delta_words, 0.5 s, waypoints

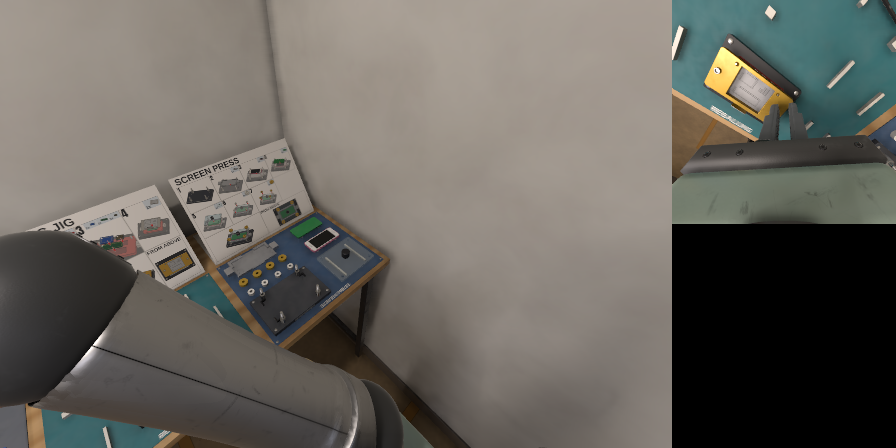R -362 648 264, -5 100 0, 6 0 100, 13. Base. Camera 707, 0 67 75, 100 0 0

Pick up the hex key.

R left 33 up 8 away 70 tipnear 3 ccw 19 tipleft 22 open 1 B500500500
